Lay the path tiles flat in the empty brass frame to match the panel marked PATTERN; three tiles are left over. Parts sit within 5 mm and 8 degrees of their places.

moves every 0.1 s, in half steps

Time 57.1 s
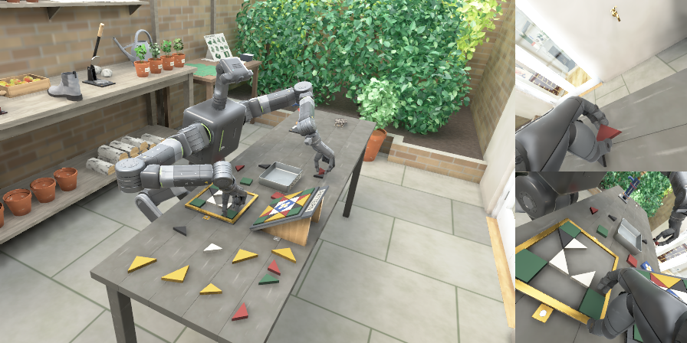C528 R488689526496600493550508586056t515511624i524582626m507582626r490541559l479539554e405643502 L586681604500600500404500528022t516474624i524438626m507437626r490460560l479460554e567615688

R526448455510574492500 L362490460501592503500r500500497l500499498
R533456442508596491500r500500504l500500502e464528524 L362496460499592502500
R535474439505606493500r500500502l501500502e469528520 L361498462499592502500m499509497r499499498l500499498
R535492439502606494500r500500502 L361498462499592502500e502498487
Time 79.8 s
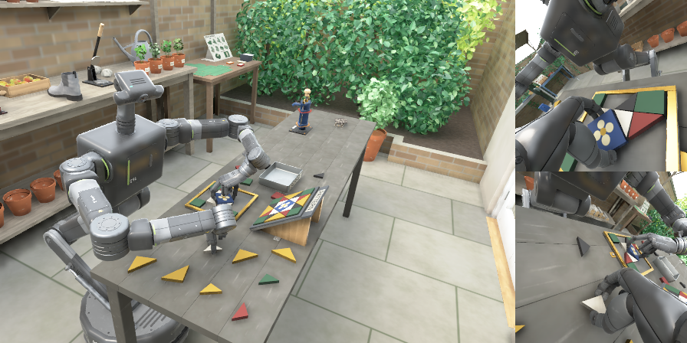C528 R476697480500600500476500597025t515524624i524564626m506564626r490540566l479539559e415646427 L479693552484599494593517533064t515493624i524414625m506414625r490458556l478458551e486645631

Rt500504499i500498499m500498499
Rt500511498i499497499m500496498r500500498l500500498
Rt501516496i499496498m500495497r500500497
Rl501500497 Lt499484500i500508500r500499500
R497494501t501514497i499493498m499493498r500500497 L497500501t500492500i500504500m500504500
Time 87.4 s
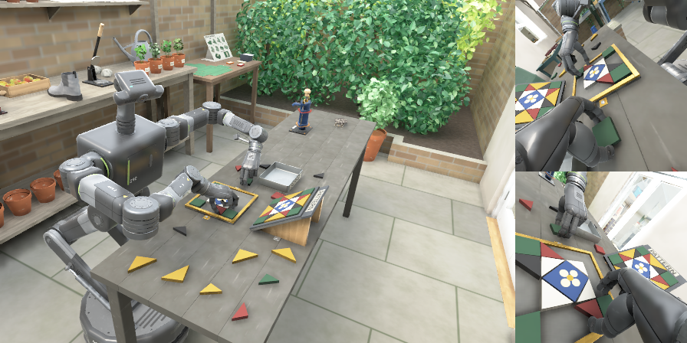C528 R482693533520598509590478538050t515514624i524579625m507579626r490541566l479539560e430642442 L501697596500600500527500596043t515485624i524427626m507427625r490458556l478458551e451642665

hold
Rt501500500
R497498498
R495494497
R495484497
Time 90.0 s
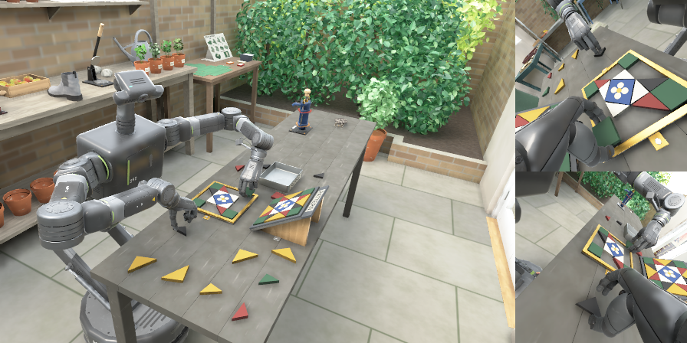C528 R445690502500600500553500585044t515517624i524576625m507576625r490540566l479539560e392629416 L503689560504599510542489590043t515485624i524427626m507427625r490458556l478458551e478641644

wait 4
R498500499
hold
hold
hold
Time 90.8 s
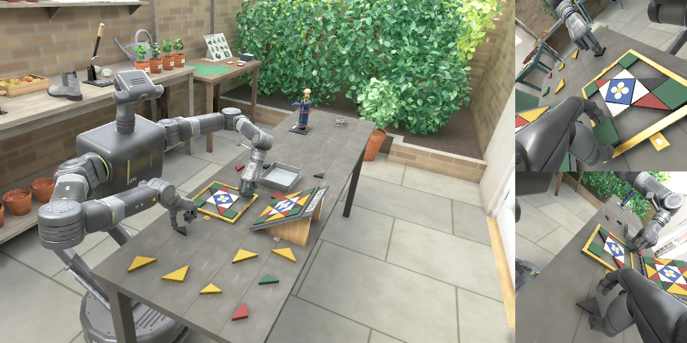C528 R446691501500600500553500585044t515517624i524576625m507576625r490540566l479539560e393629416 L503689560504599509542490590043t515485624i524427626m507427625r490458556l478458551e478641644

R498512499t500503500i500497500m500497500 L497504498
R497526501t500505500i500495500m500495500 L497510498
R497532501 L496520499
R497526501t500504500i500495500m500495500 L496522499
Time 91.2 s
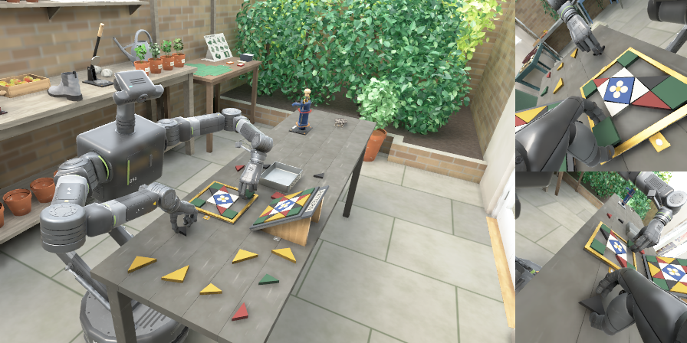C528 R446695502500600500553500585035t515522624i524572625m507572625r490540566l479539560e393632415 L502692560504599509542490590043t515485624i524427626m507427625r490458556l478458551e478641644

R498514499t500504500i500495500m500495500 L497518501
R497508501i500495500m500495500 L499508502
Rt500504500i500495500m500495500
Rt500504500i500495500m500495500
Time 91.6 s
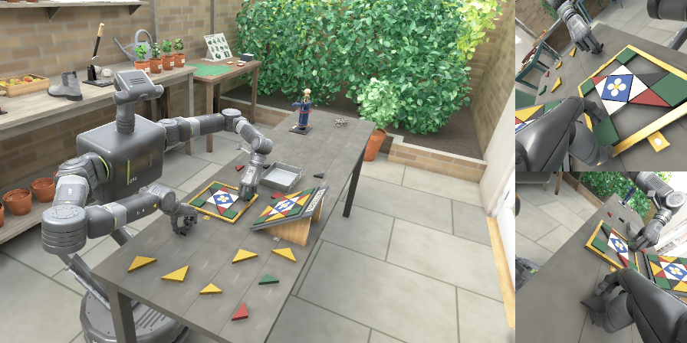C528 R446697502500600500553500585026t515525624i524566625m507566625r490540566l479539560e394633415 L502694560504599509542490590043t515485624i524427626m507427625r490458556l478458551e477642644

Ri500495500m500495500
Rt500502500i500499500m500499500
Rt500507498i499498499m500498499r500501499l500500499
Rt501513497i499495498m499496498r500500497l501500497
Rt501516496i499494498m499494497
R498494499i499493498r500500497 L498498499t501492499i500504499m499503499
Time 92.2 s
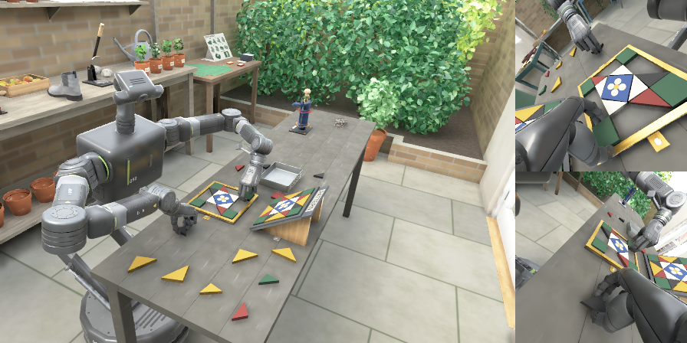C528 R446697502500600500553500585022t515527624i524564625m506564625r491540564l479539557e394633415 L503694560504599509542490590043t515485624i524427626m507427625r490458556l478458551e477642644

R498484499i499492498m500493498r500500497l501500498 L498500499t500501500i500501500m500501500
R502470508501494498500l500500498e503480502 Li500499500m500499500
R508460523505484496500r500500497l500500498 Lt500501500i500498500m500498500
R522450549511466495500r499500497l500500498 L500496500t500501500i500497500m500497500
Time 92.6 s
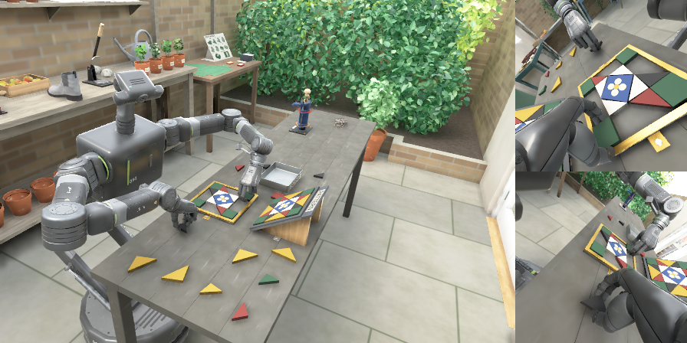C528 R446692503500600501549499587022t515527624i524564625m506563625r491540561l479539555e395630416 L502694560504599509542490590047t515488624i524426626m506426625r490458556l478458551e478642644

R539444581517444493500 L500490500t500502500i500496500m500497500
R551450606525426493500r500501497l500501498 L500478510497496501500t500503500i500492500m500494500r500500503l501502502
R557470618529420493500 L504464529493486503500t500501500i500494500r500501504l501503503
R555494614529422496500e625588589 L510452566491464503500t500499500r500502507l500501504
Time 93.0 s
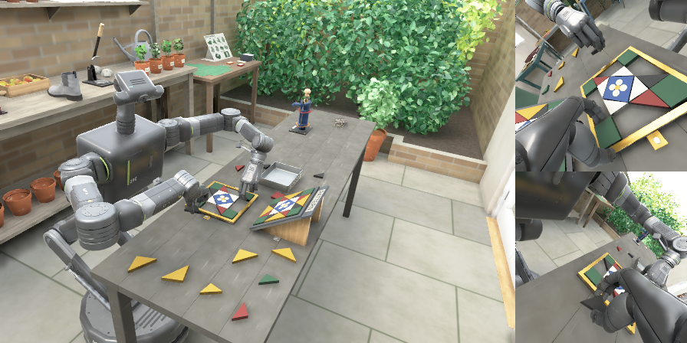C528 R455684521501599515510485598022t515527624i524564625m506563625r490541558l479540553e413637425 L503691562503600508540492591055t515490625i524419626m506420625r490458558l479460553e476642646

R550512603527430499500r499501499l500501499e613588600 L520446609489440502500t500498500l500501503
R538522582522444500500e586572594 L524454641489422502500r500500504
R525524556516462501500 L525472654490414500500r500500502l500500502
R514516529509478501500r500501499l500501499 L525490654494412501500r500500502l500500502
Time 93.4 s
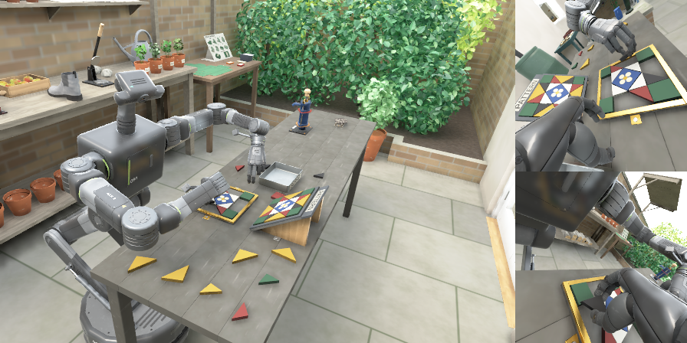C528 R463687539491596528472470591022t515527624i524564625m506563625r490541557l478541552e430651442 L507683586500600501496499600055t515488624i524418626m506419625r490459564l478461556e455641663

R506508509 L526498652498412499500
L527498650500414500500r500500502l501500502e387508544
L527498650501416498500e405508529
L526510645500418500500l500500502e415508521
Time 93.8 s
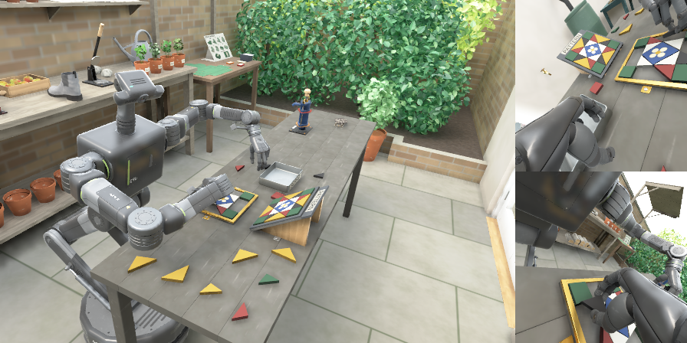C528 R464688540489595529469469590022t515527624i524564625m506563625r490542556l478542551e432653445 L512683615500600499442500582055t515488624i524418626m506419625r490459566l479461558e433643672

R498498499 L524530631500426500500l500500501e432502514
L518542605502440501500e453498509
L512536571503458499500
L507520539503478499500
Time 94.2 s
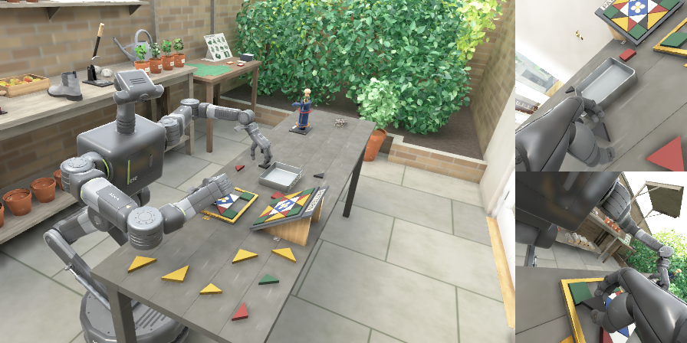C528 R464688540489595529469469590022t515527624i524564625m506563625r490542556l478542551e432653445 L516689636500600499414500551055t515488624i524418626m506419625r490459566l479461559e423643674

hold
L501500503501498498500
hold
hold
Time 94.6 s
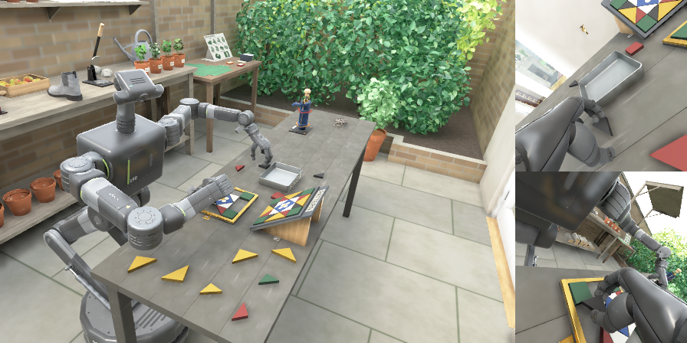C528 R464689540489595529469469590022t515527624i524564625m506563625r490542556l478542551e432653445 L517691638500600500412500548055t515488624i524418626m506419625r490459566l479461559e422642674

R498504499506498502500
R498510496510496502500
R498520496
R498522499504498501500
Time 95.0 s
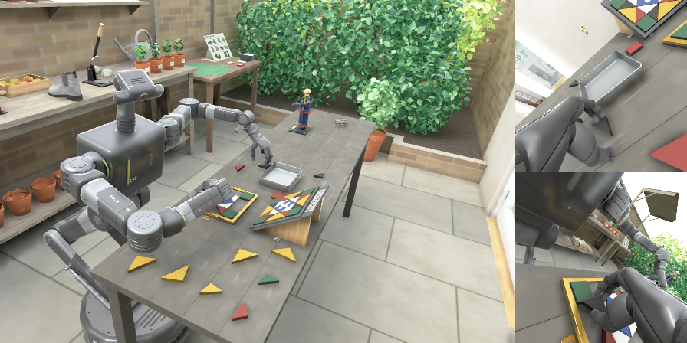C528 R464690540488593533468464588022t515527624i524564625m506563625r490542556l478542551e431657445 L517691638500600500412500548055t515488624i524418626m506419625r490459566l479461559e422642674

R496518502
R495508507500498500500
R495500504500498500500
hold
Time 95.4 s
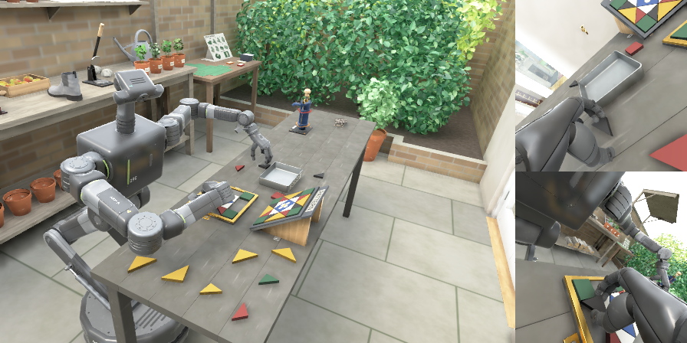C528 R463693541487593533467464587021t515527624i524564625m506563625r490542556l478542551e431658446 L517691638500600500412500548055t515488624i524418626m506419625r490459566l479461559e422642674

R498500499
hold
hold
R498502499t501507499i499496499m500497499 L509482511499488497500t500495500i500505500m500505500
R497504501500502500500t500499500i500499500m500499500 L526468525496474492500
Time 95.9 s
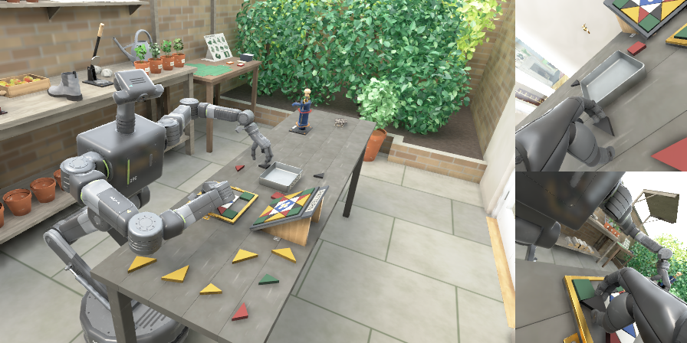C528 R463693541487593534467464587022t515527624i524564626m506564626r490542556l478542551e431659446 L518689639501600500410501544050t515486625i524421626m506421625r490459566l479461559e422642674

Ri500501500m500501500 L557470544494448484500t500499500i500501500m500501500
R498502499t500498500i500501500m500501500 L582488550494428477500t500495500i500502500m500502500r500500499e525502495
R498498499t500497500i500502499m500502499e503496499 L588502520497424473500t500499500m500501500e543508494
R498490499500500500500t500496500i500502499m500502499 L578508479498432474500t500497500i500503500m500502500e558510489
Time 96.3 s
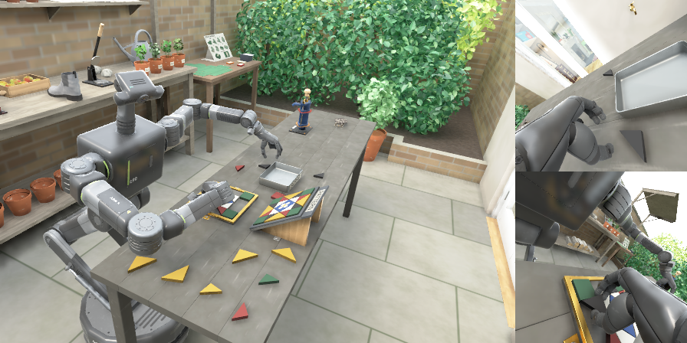C528 R463693541487593533468464588026t515526624i524567625m506566625r490542556l478542551e431659445 L533688646515599500401515502044t515483625i524423626m506424625r490459566l479461559e426643674

R490476486489498495500t500489500i499510499m500510499r500500503l501498502 L554508454500448478500t500501500i500501500
R479462471474496489500t500486500i499514500m500515500r500499504l500499503 L531514456501462484500t500501500
R458462434461492485500t500487500i500514500m500515500r500498508l501498506 L509522472501480491500t500501500r500500501
R439476402458488483500t500493500l500500504e461416444 L502530487
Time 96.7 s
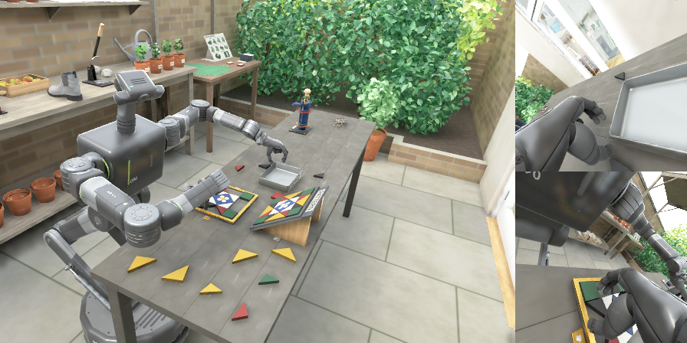C528 R459687533493598516463482591055t515511624i524581625m506582625r490540562l478540556e431649442 L539691640523597504405524481044t515483625i524424626m506424625r490459566l479461559e435643672

R425490373464486485500l500500502e435438426 L498530496
R422496366474484489500r500500502l500500502e419458420 L497518498
R422498363485484494500r500500502e405482420 L487508508
R425498363492484497500e394498424 L475500522
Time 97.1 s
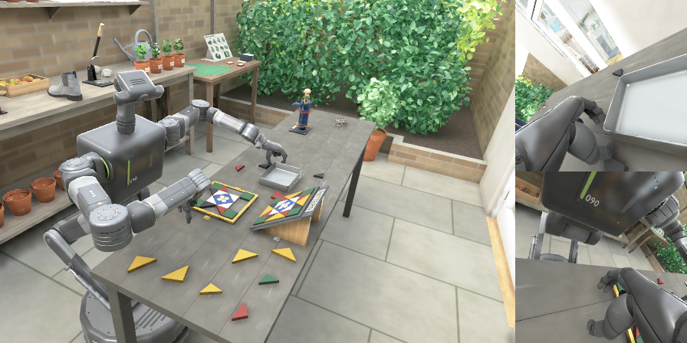C528 R445687507500600501453500589058t515510624i524583625m506584625r490540566l478540558e416640427 L538695640524597504405524481043t516482624i524424626m506424625r490459566l479461559e435643672

R425498363497484501500l500500501e382504428 L465500529
R423498362499484502500e375506438 L463500528
R423500362501484503500e373506448 L465500522
R424500360499484502500l501499501e370506459 L466498518
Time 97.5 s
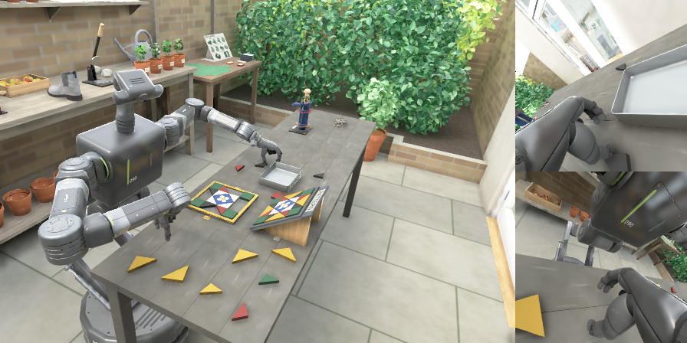C528 R432687481500600500445500583058t515510624i524583625m506584625r490540566l478540559e393640415 L532695645524597504405524481042t516481624i524424626m506424625r490459566l479461559e428642673

R429506371499484502500e386508472 L465498512
R438512386500486500500e398506483 L464498509
R453518414502488501500 L478496504t499502500
R469518440 L493490500t499503500
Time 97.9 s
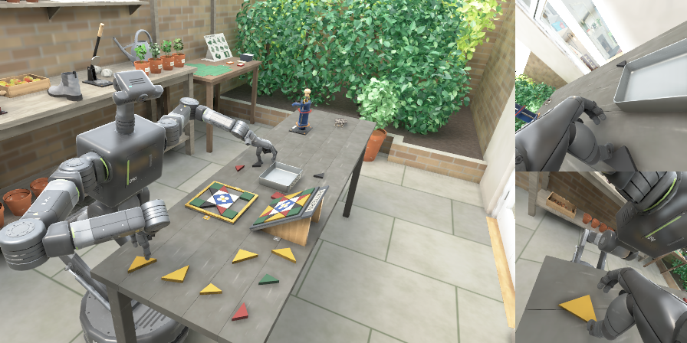C528 R421689461501600501438500579058t515510624i524583625m506584625r490540566l479539560e372642410 L526694647524597504405524481043t515483624i524424626m506424625r490459566l479461559e421642674

R486514468499496502500 L505482496t499501500
R495508487 L505470496
L498462496501508503500t500499500
L488460492500520507500e487504501
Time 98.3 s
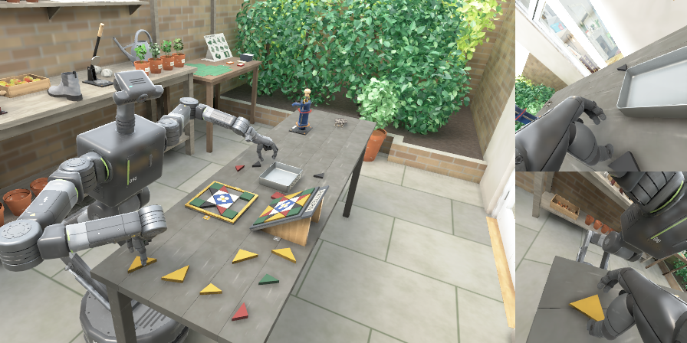C528 R420691458500600500437500578058t515510624i524583625m506584625r490540566l479539560e369643410 L527689646523597504404523484044t514483624i524424626m506424625r490459566l479461559e421642674

L477470484500544517500e484502501
L467484474500566524500e490492500
L463498469502576526500e497482501
L464508468506574523500e510490500
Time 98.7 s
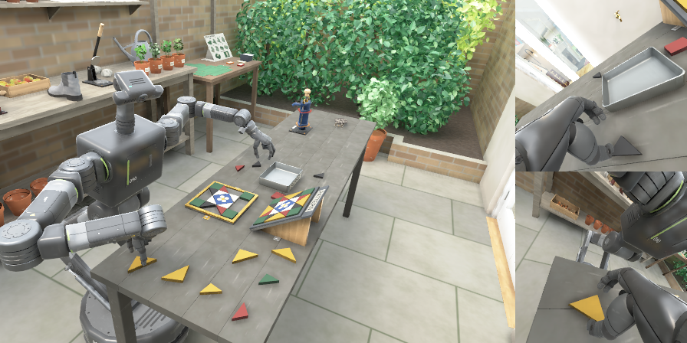C528 R420691458500600500437500578058t515510624i524583625m506584625r490540566l479539560e369643410 L520687641508600498403509523044t515483624i524424626m506424625r490459566l479461559e419641674

L472514473506560519500
L480518479505542513500
L489514488503522507500
L495506494
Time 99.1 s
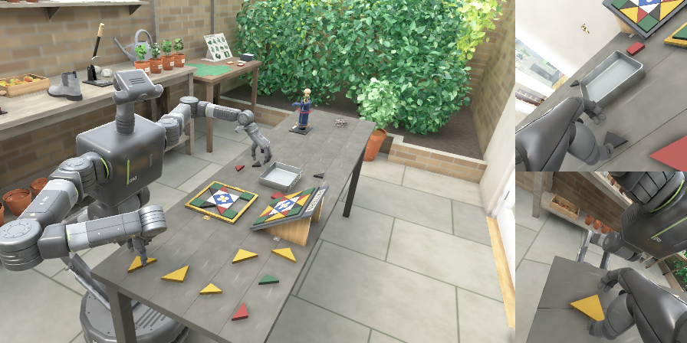C528 R420691458500600500437500578058t515510624i524583625m506584625r490540566l479539560e369642410 L516690638500600500412500547044t515483624i524424626m506424625r490459566l479461559e422640674

L498500499
hold
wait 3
L493512507500504500500t500499500i500502500m500501500
L485526514500508500500t500495500i500506500m500505500
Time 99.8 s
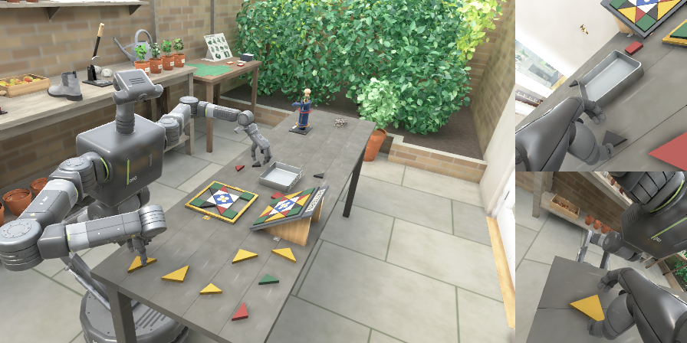C528 R420691458500600500437500578058t515510624i524583625m506584625r490540566l479539560e369642410 L516692639500600500412500548042t515482624i524425626m506425625r490459566l479461559e422640674

L487532515
L494524505t500495500i500506500m500505500
L498514499t500496500i500506500m500505500
L499508497t500496500i500506500m500505500
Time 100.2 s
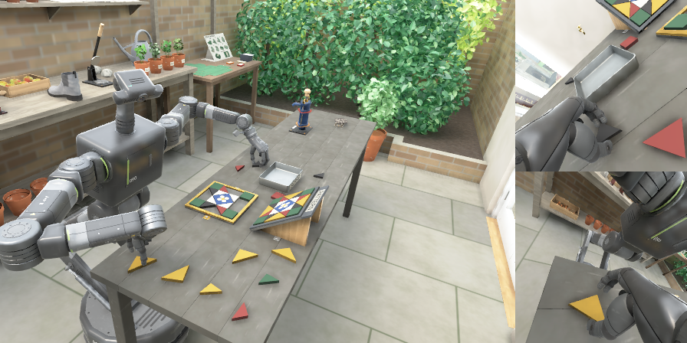C528 R420691458500600500437500578058t515510624i524583625m506584625r490540566l479539560e369642410 L515696640500600500413500550029t515477624i524433626m506432625r490459566l479461559e420641674

Lt500496500i500506500m500505500
Lt500495500i500506500m500505500
Lt500494500i500506500m500505500
Lt500498499i500502499m500501500
Lt501492498i499504498m500502499r500500499
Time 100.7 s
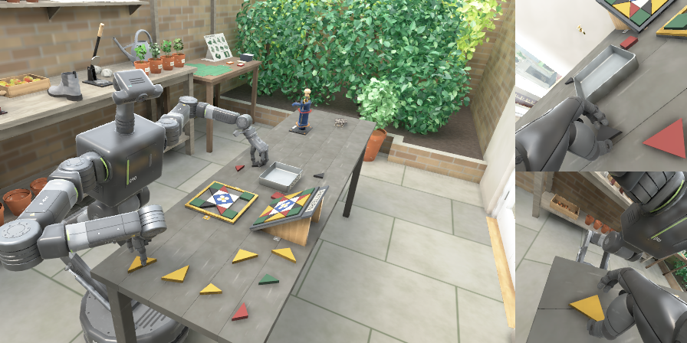C528 R420691458500600500437500578058t515510624i524583625m506584625r490540566l479539560e369642410 L515696640500600500413500550024t515476625i524438626m506436626r490459566l479461559e420641674

L500500500t501486497i498506498m500504498r500500497l500500498
L500490500t502482496i498508498m500506498l501500497
L498480496500502500500m500506498r500500497
L495464479500506500500i499509497m500507497r500500497l501499497
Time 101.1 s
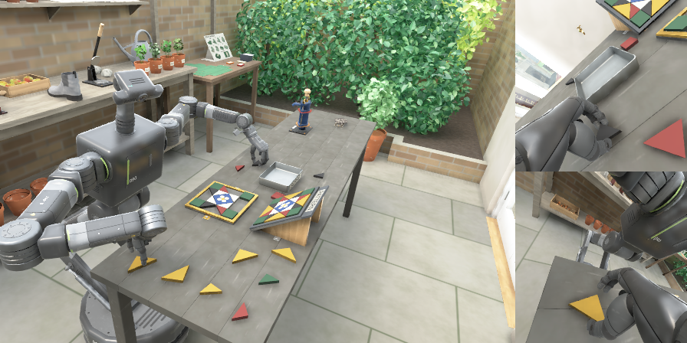C528 R420691458500600500437500578058t515510624i524583625m506584625r490540566l479539560e369642410 L514695640500600500414500551022t515474625i524438626m506436625r491460563l479461557e420640674

L486454456500512500500t501485496
L475442412500522500500r499500497l500500498
L463442377500532500500r499500497l500500498e524506497
L456458353500538500500e541506494
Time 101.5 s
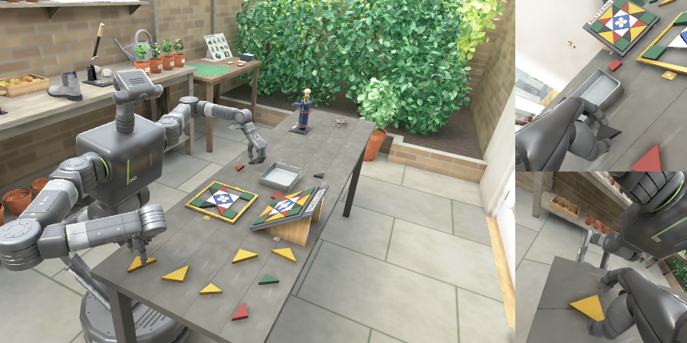C528 R420691458500600500437500578058t515510624i524583625m506584625r490540566l479539560e369642410 L510685623500600500423500563021t514474625i525438626m506436625r490460559l479460554e422640674

L454480349500540500500t502484496r500499497l500499498e552506492
L453494346499540502500e568500486
L454498349497540501500e580502480
L455500350492540497500r500499499l500499499
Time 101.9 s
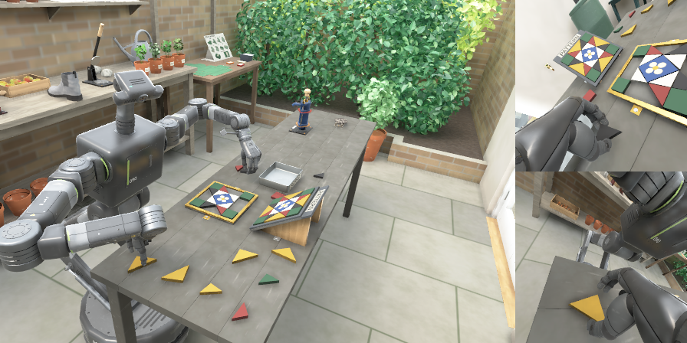C528 R420691458500600500437500578058t515510624i524583625m506584625r490540566l479539560e369643410 L501684594500600500442500581021t514474625i525438626m506436625r490459557l479459552e434641672

L456500353487540491500
L456510367478536490500
L459518387470532487500r500499499
L470522421464522485500
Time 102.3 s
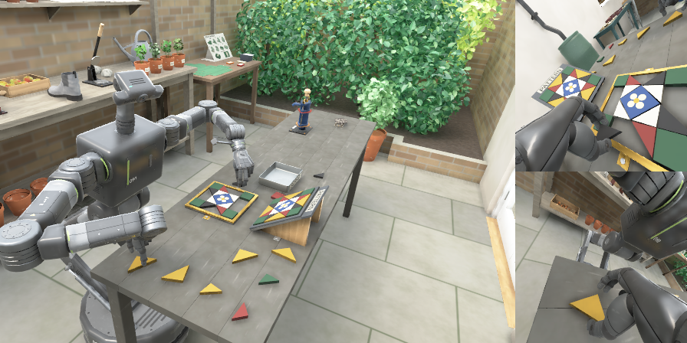C528 R420691458500600500437500578058t515510624i524583625m506584625r490540566l479539560e369642410 L494686569506599485463516591021t514474625i525438626m506436625r490458556l478458551e447641668

L481522453466514486500
L492514480474506492500
L497506493488502496500
hold
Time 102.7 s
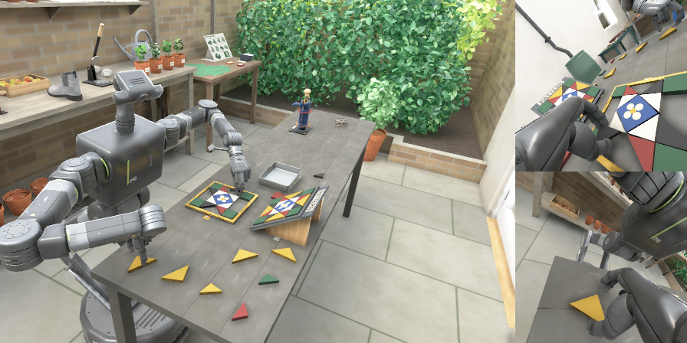C528 R420691458500600500437500578058t515510624i524583625m506584625r490540566l479539560e369642410 L493688564510595471468531590021t514474625i525438626m506436625r490457556l478458551e445641668

hold
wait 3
L501498503
hold
hold
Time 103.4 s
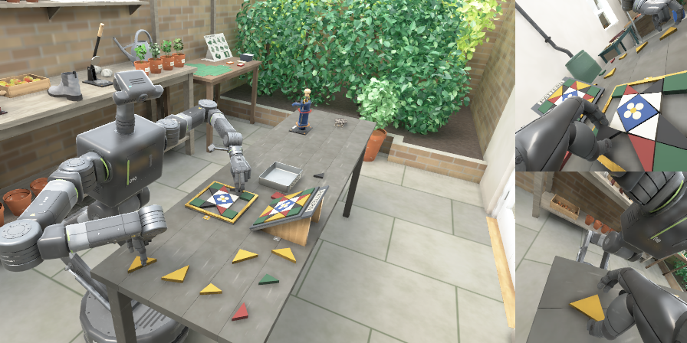C528 R420691458500600500437500578058t515510624i524583625m506584625r490540566l479539560e369642410 L493688564510595471468531590021t514474625i525438626m506436625r490457556l478458551e445641668

hold
R500512500t500504500i500496500m500498500 L499504502494496498500
R500524500t500506500i500494500m500495500 L496510502491494496500
R499530502 L496518502t503484496
R499524502t500505500i500495500m500495500 L497522501497498498500
